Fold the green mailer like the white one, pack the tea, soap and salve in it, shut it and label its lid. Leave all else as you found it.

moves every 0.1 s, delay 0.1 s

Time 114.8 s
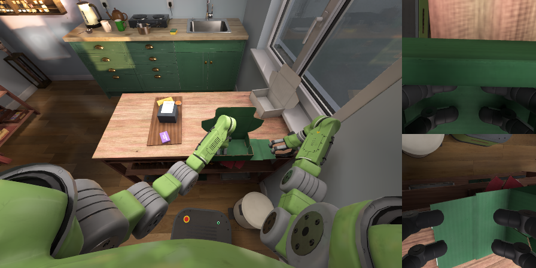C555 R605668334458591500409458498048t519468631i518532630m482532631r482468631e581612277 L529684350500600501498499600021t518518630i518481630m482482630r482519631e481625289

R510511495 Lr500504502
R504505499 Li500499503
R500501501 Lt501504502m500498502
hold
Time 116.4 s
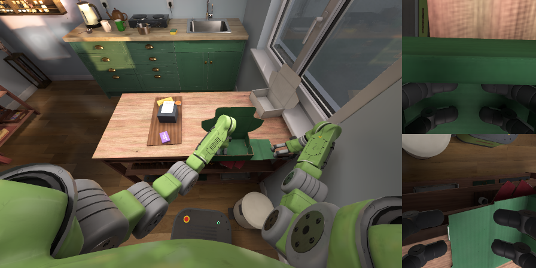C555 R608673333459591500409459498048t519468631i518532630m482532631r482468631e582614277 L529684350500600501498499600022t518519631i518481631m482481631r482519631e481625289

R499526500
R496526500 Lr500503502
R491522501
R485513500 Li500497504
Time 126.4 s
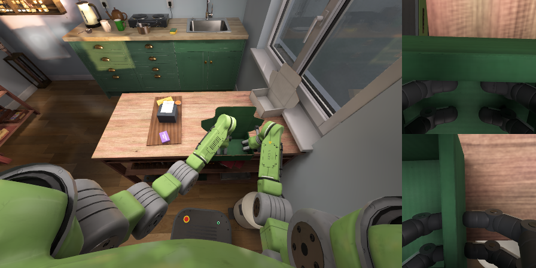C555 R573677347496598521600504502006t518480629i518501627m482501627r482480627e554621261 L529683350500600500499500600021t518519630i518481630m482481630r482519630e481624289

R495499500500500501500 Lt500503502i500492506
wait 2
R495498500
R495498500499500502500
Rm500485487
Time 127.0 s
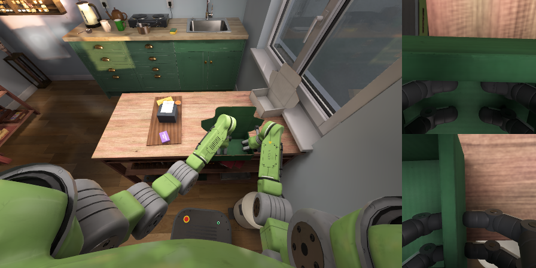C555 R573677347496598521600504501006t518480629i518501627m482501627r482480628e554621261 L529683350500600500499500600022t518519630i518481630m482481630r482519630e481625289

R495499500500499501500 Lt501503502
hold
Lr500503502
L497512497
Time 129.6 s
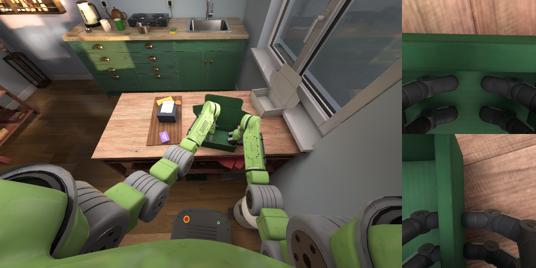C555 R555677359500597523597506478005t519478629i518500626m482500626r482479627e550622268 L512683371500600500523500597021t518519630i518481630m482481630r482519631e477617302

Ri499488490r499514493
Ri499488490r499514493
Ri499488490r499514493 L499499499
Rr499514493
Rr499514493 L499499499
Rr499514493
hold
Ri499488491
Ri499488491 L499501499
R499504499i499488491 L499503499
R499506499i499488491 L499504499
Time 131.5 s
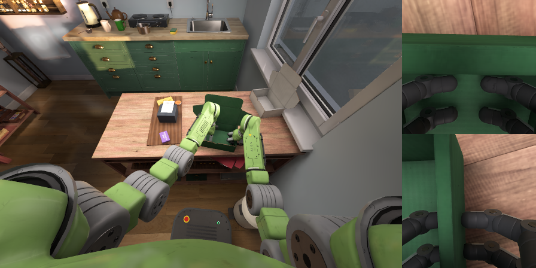C555 R555678360499597523597506478007t519477628i518501626m482501625r482478627e551622269 L513683372500600501522499597022t518518630i518481630m482481630r482519630e478617303

Rt500497500i500503500m500503500r500497500
R500500500t500498501i500512503m500512503r500494502 Lm500501502
Rt500502501i500517504m500517504r500495503
Rt500504502i500515504m500515504r500497503 Lt500502501
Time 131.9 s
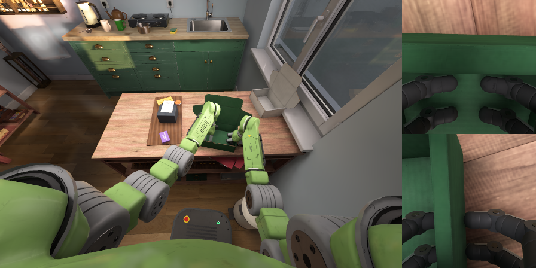C555 R555679359499597522597506477018t519474629i518508627m482508627r482473628e551622268 L513683371500600501522499597022t518519630i518481630m482481630r482519630e478617302

Rr500501502
Rt500503501r500503501
Ri500502501m500502501r500504501 Lt500501501r500501501
Rr500504500 Lm500500502
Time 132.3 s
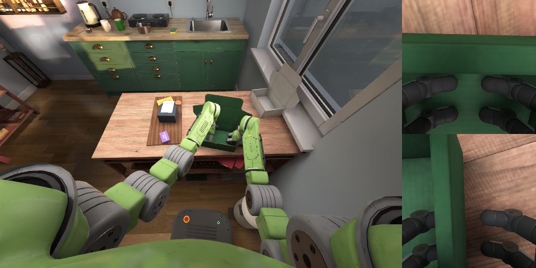C555 R555679359500597522597506477026t519478631i518520630m482520630r482474630e551622268 L513683371500600500522499597022t518519630i518481630m482481630r482519630e478617302

Rr500504500 Li500500502r500502501
R500499500t499502499i500501500r500504500
R500497501500500499500
R499494501499500498500t499503499
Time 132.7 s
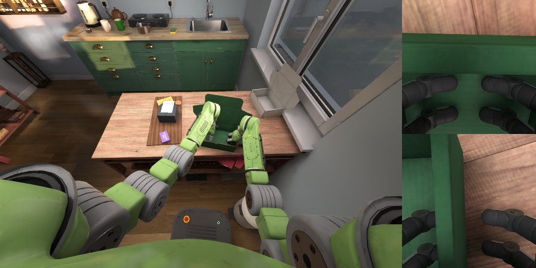C555 R555679359500597522597505477026t518478631i518521631m482521630r482478631e551622269 L513683371500600500522499597022t518519631i518481630m482481631r482519631e478617303

R498492501499500497500
R498487501499500497500
R498483500498500498500
R497476500497500501500 Lr500501501
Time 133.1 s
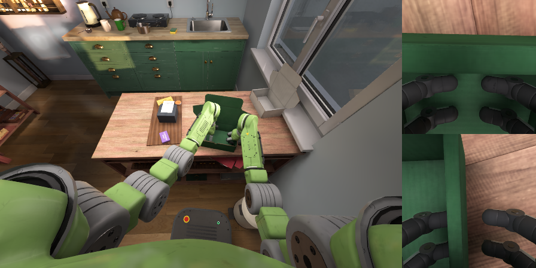C555 R554675360504598521597501477025t518480630i518521631m482521630r482479631e550620270 L513683371500600500522500597022t518519631i518481630m482481631r482519631e478617302

R495470500496500505500t501499500
R491471500495499508500
R486479500494499510500
R483487501494499510500t500499500
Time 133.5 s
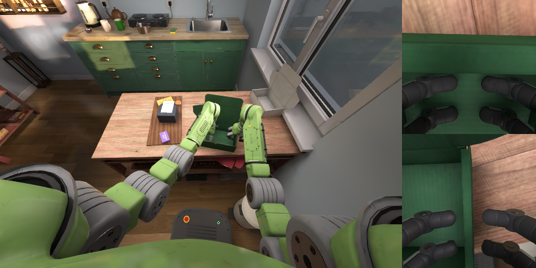C555 R551663359496599515597508478025t519480630i518521631m482521630r482479631e551614275 L513683371500600500522499597022t518519631i518481630m482481631r482519631e478617303

R485494501495500508500 Li500500502m500499501
R490499500497500505500
hold
hold
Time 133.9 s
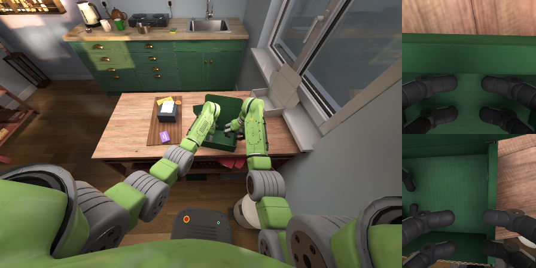C555 R545661359486599509596516478026t518479630i518521631m482521630r482479631e551612278 L513683371500600500522499597022t518519631i518481630m482481630r482519631e478617302

hold
R499500500
Lm500499502
R499503500 Lt499501501
R499506500
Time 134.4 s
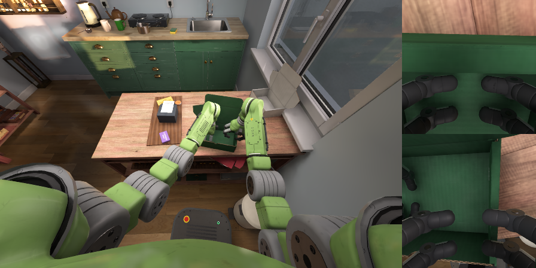C555 R545661359486599510596516478026t518479630i518521631m482521630r482479631e551613278 L513683371500600501522499597022t518519631i518481631m482481631r482519631e478617302

R498509500500499500500
R498511499
R498513499
R498516499 Lt501501501
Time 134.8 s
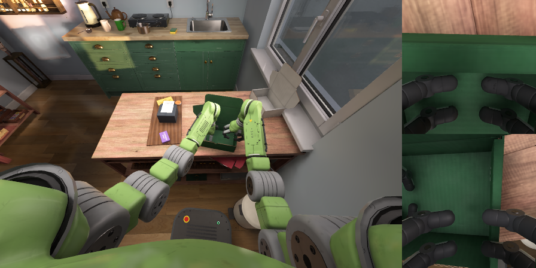C555 R545664360486599510596516479026t518479630i518521630m482519628r482479631e550614278 L513683372500600501522499597022t518519631i518481631m482481631r482519631e478617303

R498517499m500502504
R498516499m500503506 L499506499
R498516499i500502503m500504507 L499501499t500500501
R498515499m500505508 L499494498
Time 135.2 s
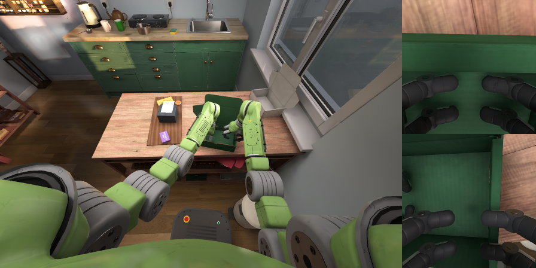C555 R545665361487599510597515478024t518479630i518519628m482518626r482479631e550614279 L512683372500600501523499597022t519520631i518482631m482482631r482520631e478617303

R498511499i500503504m500506509 L498481497t500499500r500499500
R498505498m500506510 L497470495500499500500t500499499i500499499m500500499r500499499
R498495498i500504504m500507509 L497465492
R498487498m500507508 L497463489
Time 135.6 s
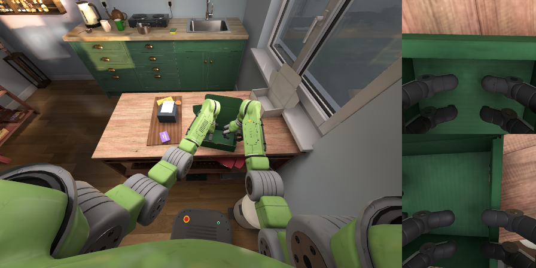C555 R545663359487599509597515478026t518479630i518521631m482520630r482479631e550613278 L511674369500600501522499598022t518519631i518481632m482480632r482519631e476617300

R499483498i500500499 L497462488i500500499
R501483498i500498498m500500499 L497464487
R505488497501501501500m500496495 L498473489
R509491497500502501500m500496495 L498482492
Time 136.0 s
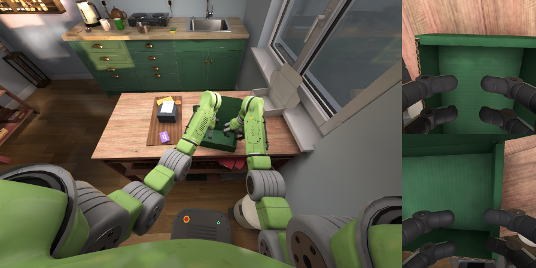C555 R545657358486599509596516478027t518479630i518522631m482525635r482479631e551611276 L510659364500600501522499598022t518519631i518481631m482481631r482519630e475614296

R514493498499506500500 L492490496
R517494498499511500500 L485493498
R517496497500515501500m500500499 L473494497500499499500
R515498497500517502500e505499497 L463492495502498498500e490503496
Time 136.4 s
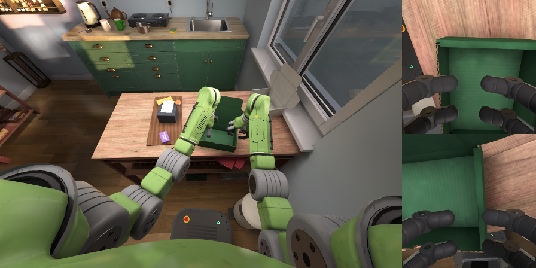C555 R552655357486598511592517464026t518479630i518521631m482521631r482479631e552611275 L504654362501600501521499598022t518519631i518481631m482481631r482519630e472614294

R513498497499518502500e504499498 L456492494503498498500
R513499496499518501500 L453493494503498498500
R514499497499518501500 L453495494503498498500
R514499498499518501500 L453495494503497498500
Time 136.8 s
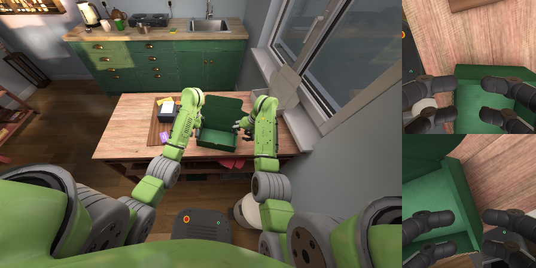C555 R557655357486598513580519444026t518479630i518521631m482521631r482479631e555612274 L488652361504600505518494598022t518519631i518481631m482481631r482519630e462618288

R515499498499518501500 L453495494503497499500
R514499497499518502500 L453494494503497499500
R514499497499518502500 L454494494503498498500
R514499497499518501500 L454494494503498498500
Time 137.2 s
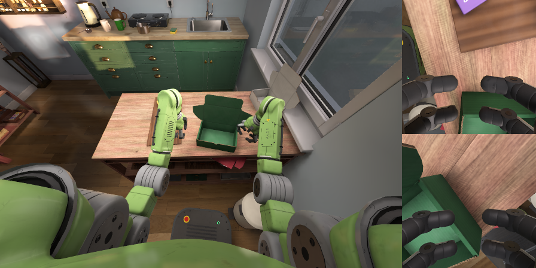C555 R564655356488598515559520422026t518479630i518521631m482521631r482479631e556613273 L465650359508599511514488598022t518519631i518481631m482481631r482519630e454619282

R514499497500518501500 L453494494503497498500
R514499497500518501500 L454494495502497498500
R514499497499518501500 L456495495502498499500
R515500497499518502500 L459496495502498500500
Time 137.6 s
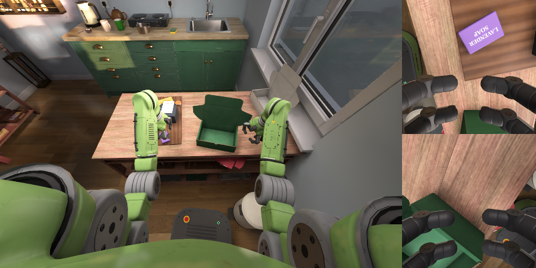C555 R570655355490598517539520410026t518479630i518521631m482521631r482479631e558615273 L448647357510598515510484598022t518519631i518481631m482481631r482519630e447619279

R515500498499518502500 L469498495
R514499498499518501500 L480499497501500500500
R515498497499518501500 L491499498
R515499497499517501500 L497499499
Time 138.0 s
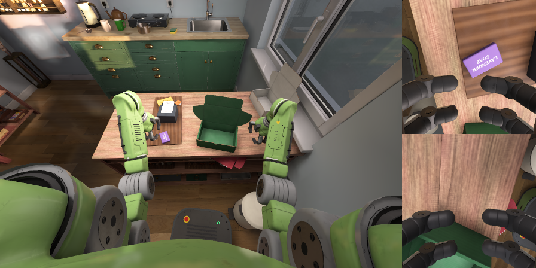C555 R577654355493598518509519402026t518479630i518521631m482521631r482479631e560616273 L436647356511598517509482598022t518519631i518481631m482481631r482519630e444619278

R516499497499515501500
R518499497500513501500
R517499497500509501500
R513499497500505501500
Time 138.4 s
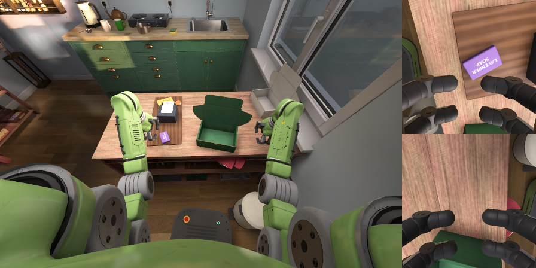C555 R584654354494598519490518402026t518479630i518521631m482521631r482479631e562616273 L436647356510598517509482598022t518519631i518481631m482481631r482519630e444619278

R507499498500502500500 L500499499
hold
hold
hold
